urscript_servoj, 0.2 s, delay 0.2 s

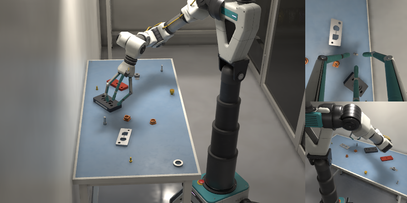R joints 25 42 -28 114 -144 91 -87, 545 -208 989, 43 -1 -90, 48 -85 24, 49, tips 0 -30 200, 28 16 199, -26 16 199. Torso joints 527. Base. Camera 1282 1504 2113, -42 -75 -52, -88 48 1
servoj([0.4416, 0.7296, -0.4817, 1.9822, -2.5220, 1.5844, -1.5139])
rq_move(184)
set_thumb([0.000, -0.030, 0.200])
set_index([0.028, 0.016, 0.199])
set_middle([-0.026, 0.016, 0.199])
set_torso([0.527])
set_base([0.000, 0.000, 0.0000])

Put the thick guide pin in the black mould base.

servoj([0.6401, 0.6345, -0.5461, 1.6424, -2.3612, 1.7639, -1.6475])
rq_move(213)
set_thumb([0.000, -0.020, 0.200])
set_index([0.018, 0.010, 0.199])
set_middle([-0.019, 0.010, 0.199])
set_base([0.000, 0.000, -0.0002])
